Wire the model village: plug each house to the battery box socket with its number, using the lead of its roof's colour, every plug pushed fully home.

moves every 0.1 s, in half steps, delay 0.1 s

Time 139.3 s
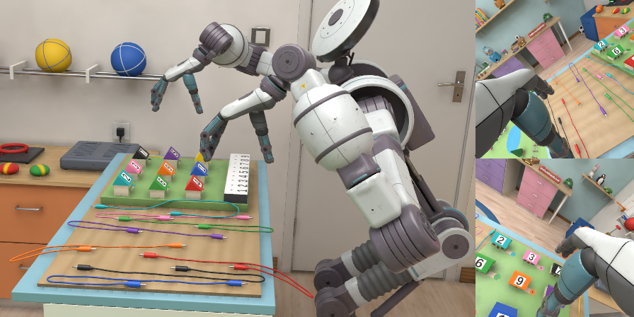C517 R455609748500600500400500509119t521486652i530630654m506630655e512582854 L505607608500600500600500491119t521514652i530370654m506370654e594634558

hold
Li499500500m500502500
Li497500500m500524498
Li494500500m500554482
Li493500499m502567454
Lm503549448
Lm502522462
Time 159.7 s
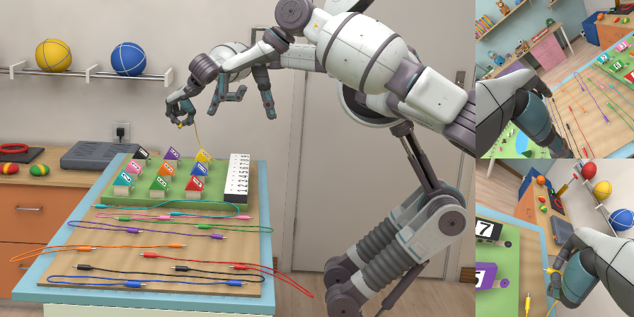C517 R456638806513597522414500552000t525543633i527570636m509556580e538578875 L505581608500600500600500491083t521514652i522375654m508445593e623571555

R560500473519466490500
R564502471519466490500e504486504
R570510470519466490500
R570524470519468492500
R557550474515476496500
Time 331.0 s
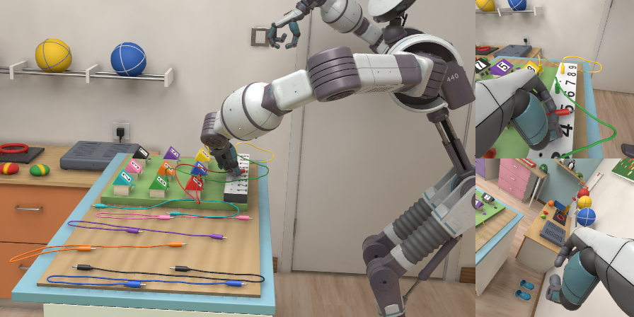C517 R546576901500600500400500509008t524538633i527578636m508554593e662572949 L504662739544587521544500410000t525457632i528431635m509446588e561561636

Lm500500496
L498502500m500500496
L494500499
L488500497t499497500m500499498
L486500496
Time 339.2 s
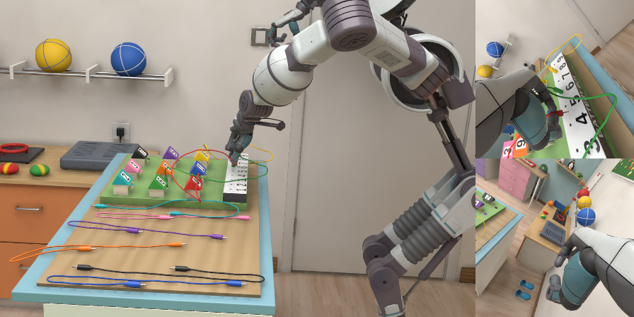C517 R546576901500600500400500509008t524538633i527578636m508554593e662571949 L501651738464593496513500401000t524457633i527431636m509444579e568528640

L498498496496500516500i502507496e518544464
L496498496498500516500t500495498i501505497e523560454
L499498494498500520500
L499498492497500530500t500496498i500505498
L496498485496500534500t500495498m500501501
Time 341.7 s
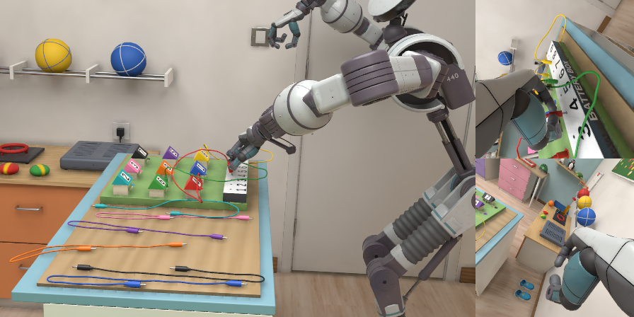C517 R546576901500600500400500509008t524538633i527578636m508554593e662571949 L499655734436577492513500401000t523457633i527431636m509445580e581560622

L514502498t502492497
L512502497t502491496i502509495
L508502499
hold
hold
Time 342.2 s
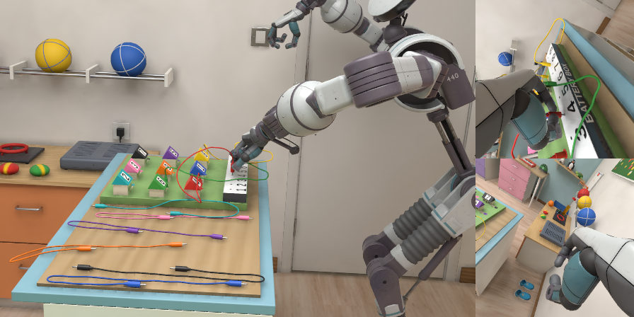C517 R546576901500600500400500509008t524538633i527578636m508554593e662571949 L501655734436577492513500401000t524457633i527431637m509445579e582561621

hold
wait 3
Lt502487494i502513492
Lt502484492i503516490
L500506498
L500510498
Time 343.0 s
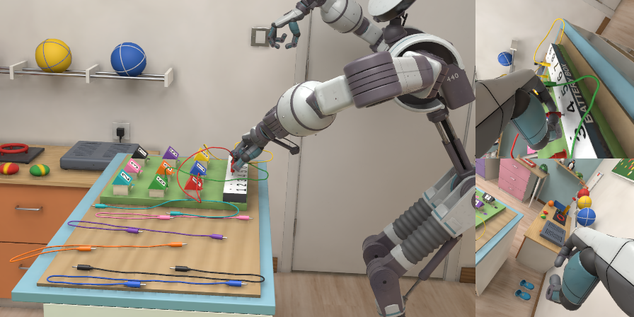C517 R546576901500600500400500509008t524538633i527578636m508554593e662571949 L501655734436577492513500401000t524457633i527431637m509445579e582561621

L500514498
L500516496
hold
hold
L500504498
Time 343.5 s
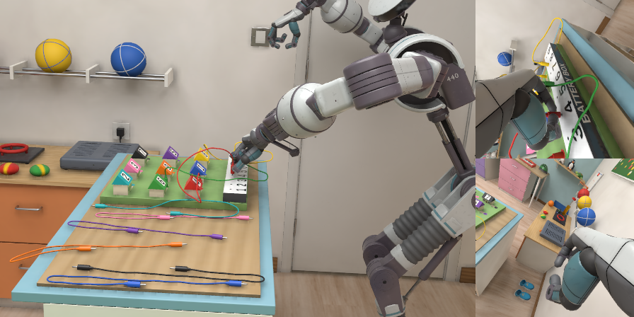C517 R546576901500600500400500509008t524538633i527578636m508554593e662571949 L501656734436577492513500401000t523456633i527430637m509445579e582562621

L500502498
hold
hold
Lt503486493i503515490m500500501
Lt502493496i501507494m500501506
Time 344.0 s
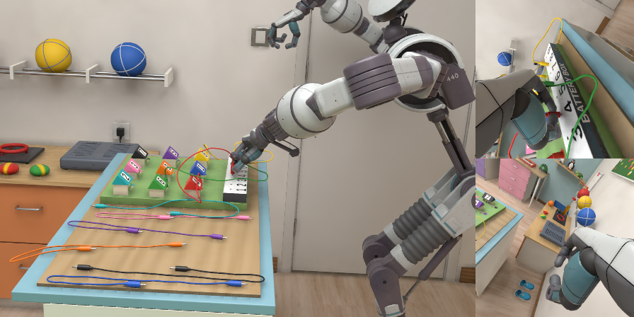C517 R546576901500600500400500509008t524538633i527578636m508554593e662571949 L501656734436577492513500401000t523456633i529430637m509445579e582562621

Lt501501499i498497497m500499509
L500502498t501504500i495493498m500501512
Lt501504501i498494499
Li499495500
Li499497500m499500503
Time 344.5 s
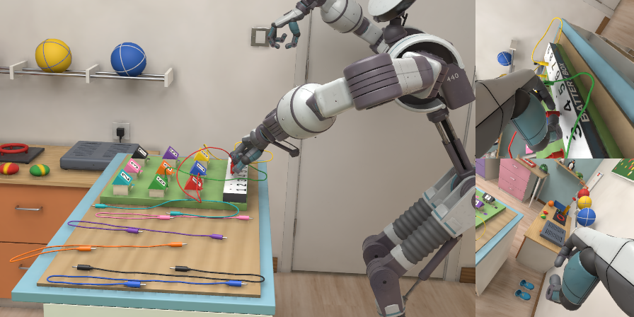C517 R546576901500600500400500509008t524538633i527578636m508554593e662571949 L501657733436577492513500401004t524459633i526423635m509446592e582562621

hold
hold
L500500500m500499501
L498494500
L496482500i500501500
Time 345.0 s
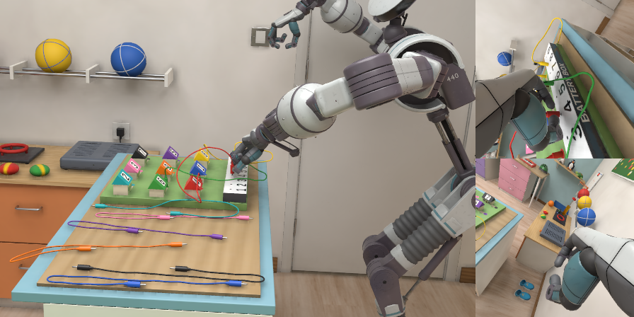C517 R546576901500600500400500509008t524538633i527578636m508554593e662571949 L501656733436577492513500401006t524460633i526422635m508446593e582562621

L494470501
L494464501
L496472502i500501500
Lm500500499
hold
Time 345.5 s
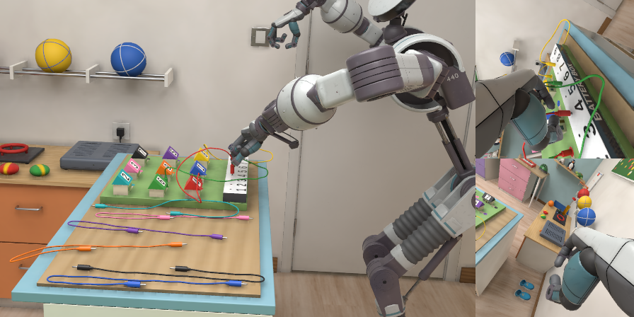C517 R546576901500600500400500509008t524538633i527578636m508554593e662571949 L500650734436577492513500401005t524460633i526423635m508445594e583557621

hold
hold
L496498502t500497500i500503500
L492498501t500496500i501505500
L492498501t500496500
Lt500496500i501505500
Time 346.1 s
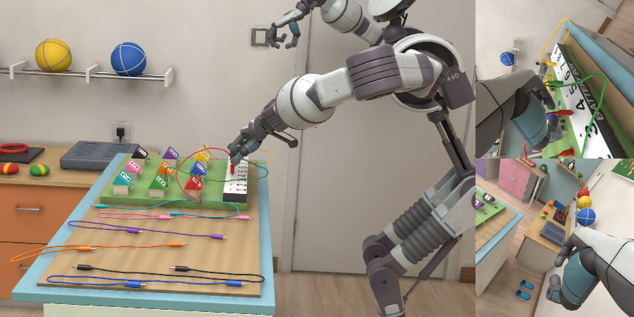C517 R546576901500600500400500509008t524538633i527578636m508554593e662571949 L499650734436577492513500401001t524457633i527426635m508445593e582557621

L498502500i500505500
L500502500t500497500
Lt500497500i500505500
Lt500496500i501505500
L500502500t500496500
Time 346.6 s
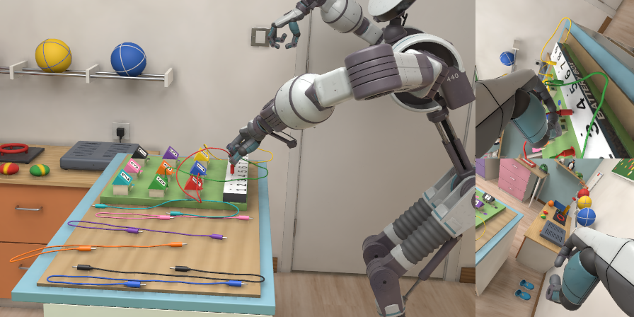C517 R546576901500600500400500509008t524538633i527578636m508554593e662571949 L499650734436577492513500401000t524453634i527432636m508446593e582557621

L500504500t500495500i501505499
L500510498t500497498i500503498
L502516496t501492495i501509495m500500497
L503520494t503486492i503514491m500501496
L501522494t503484492i503515491
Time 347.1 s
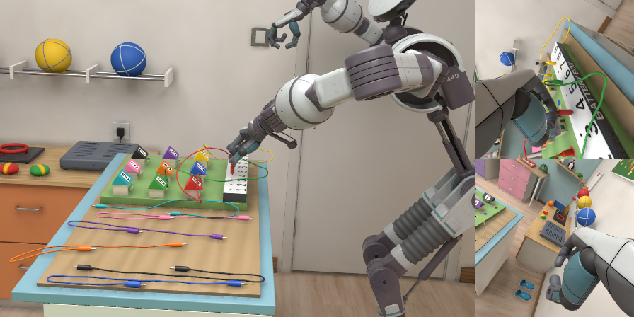C517 R546576901500600500400500509008t524538633i527578636m508554593e662571949 L499651734436577492513500401000t523451633i528435635m508445591e582558621

L499524494m500500496
L499530494t504487494m500500496
L501534494m500500496
L503532494m500500496
hold
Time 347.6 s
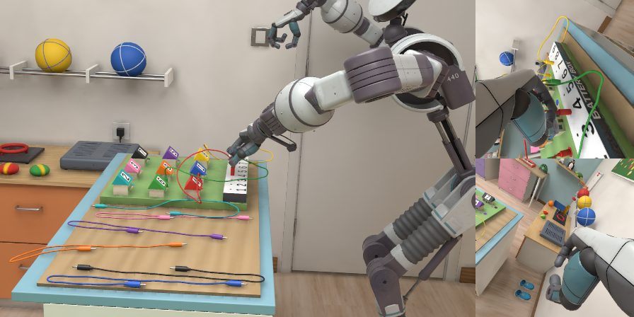C517 R546576901500600500400500509008t524538633i527578636m508554593e662571949 L499652733436576492513500401000t521448631i528435635m508446585e581559621

Lm500500496
hold
L503530492m500499497
hold
L503524492t505491496i502512493
L503512492t504501499i500501497m500501505
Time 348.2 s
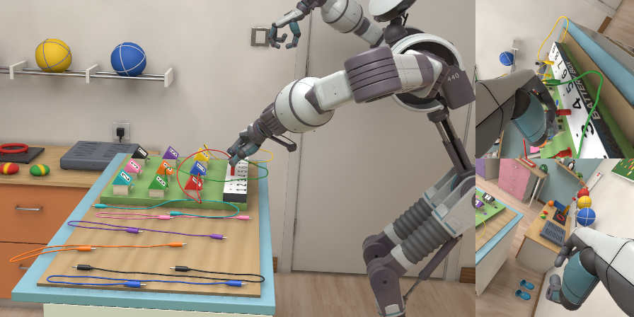C517 R546576901500600500400500509008t524538633i527578636m508554593e662571949 L499652734436576492513500401000t521448631i528435635m508445580e581558621

L503506492t503512502i498489500m500501511
L503504494t503516503i498485501m500500511e509510493
L504498496t503517504i498485502m500500506
L506488499t501509502m500500503
L510476501t500502500i499498500m500500502
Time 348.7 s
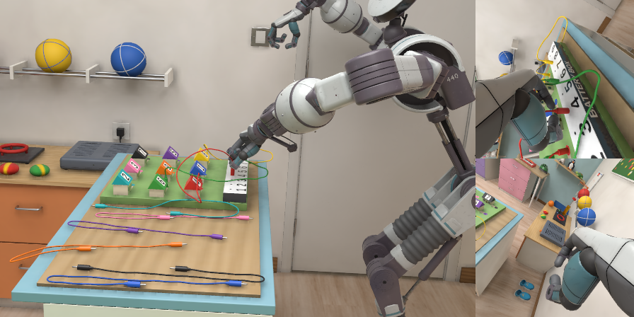C517 R546576901500600500400500509008t524538633i527578636m508554593e662572949 L499652732437577492513500401011t525464634i526419636m508446591e583559620

L514466504
L512460503t499496500i500504500
L506456501t500496499i501504499m500500499
L502456500t500499500i500501500m500500501
L500450500t500499499i500502499m500499500
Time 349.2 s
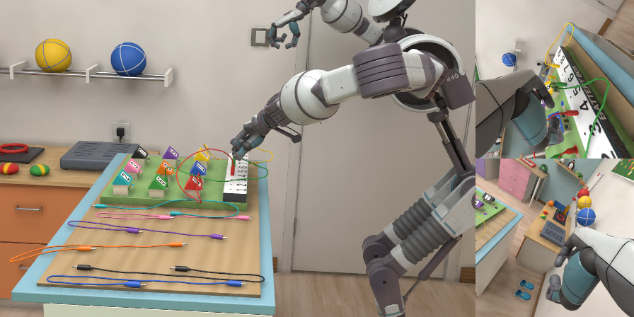C517 R546576901500600500400500509008t524538633i527578636m508554593e662572949 L502643733436577492513500401008t524462633i526421635m508446592e587553619

L500450500t501495497i501507497m500500497
L500452500t500499500i500501500m500499500
L500466500t500498499i500503499m500500499
Lt499503502i499496502m500500502
Lt500502501
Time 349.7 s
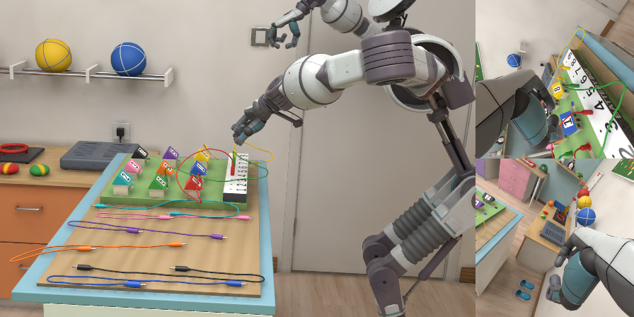C517 R546576901500600500400500509008t524538633i527578636m508554593e662572949 L502632733436577492513500401004t524459632i527424634m509445592e589547619

L500502500
hold
hold
hold
L500498500
hold
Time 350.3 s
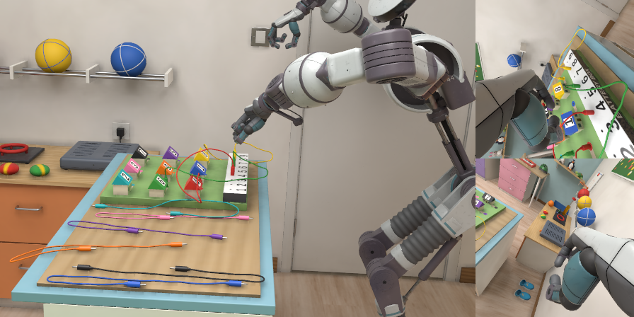C517 R546576901500600500400500509008t524538633i527578636m508554593e662572949 L502632733436577492513500401007t524461633i526422635m509446593e589547619

hold
hold
B500501500
B501503500
B503507500
B505511500
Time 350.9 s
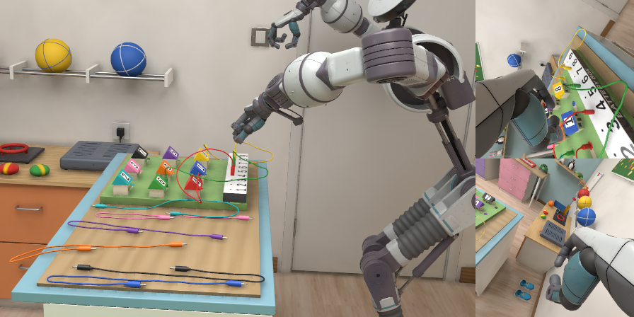C517 R545576900500600500400500509008t524538633i527578636m508554593e662572948 L501632732436577491513500401007t524461633i526422635m509446593e589547618

B506516500
B507520500
B509523500
B511526500
B512529500
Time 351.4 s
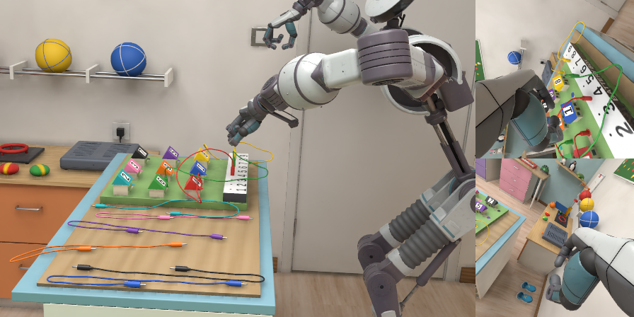C517 R541576890500600500400500509008t524538633i527578636m508554593e657572939 L497632722436577491513500401007t524461633i526422635m509446593e584547608

B512532500
B513534500
B514536500
B515538500
B516540500
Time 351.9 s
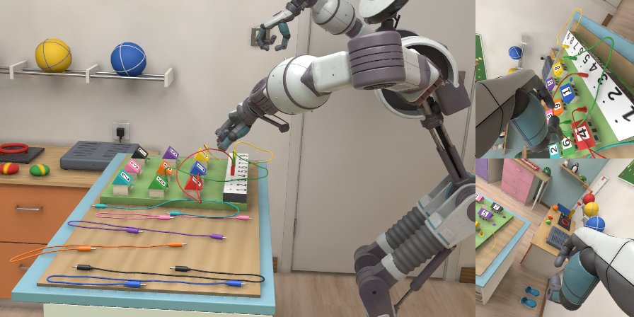C517 R532576873500600500400500509008t524538633i527578636m508554593e648572922 L488632705436577491513500401007t524461633i526422635m509446593e576547592

B516541500
B516542500
B516542500
B517541500
B517541500
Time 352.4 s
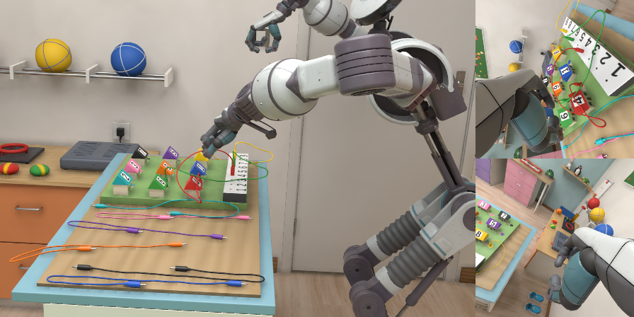C517 R522576853500600500400500509008t524538633i527578636m508554593e638572902 L478632685436577492513500401007t524461633i526422635m509446593e566547571

B516540500
B515539499
B514537499
B514535500
B513532500
